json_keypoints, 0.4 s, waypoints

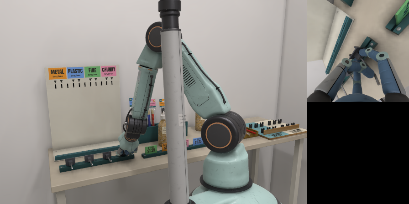R 455 171 945, 71 -4 -70, -70 5 -71, 21, tips 0 28 102, 13 4 144, -13 4 144. Base. Camera -608 554 1410, 87 -44 -20, -46 -89 -1
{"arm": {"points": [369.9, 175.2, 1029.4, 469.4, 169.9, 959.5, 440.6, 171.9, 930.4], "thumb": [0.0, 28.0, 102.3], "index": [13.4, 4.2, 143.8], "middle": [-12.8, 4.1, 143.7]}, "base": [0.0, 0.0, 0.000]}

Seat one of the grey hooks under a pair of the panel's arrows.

{"arm": {"points": [370.6, 174.9, 1035.1, 465.1, 170.0, 960.1, 446.8, 171.3, 941.6], "thumb": [0.0, 28.0, 99.3], "index": [-3.6, 0.1, 134.2], "middle": [3.1, 1.1, 135.0]}, "base": [0.0, 0.1, 0.000]}
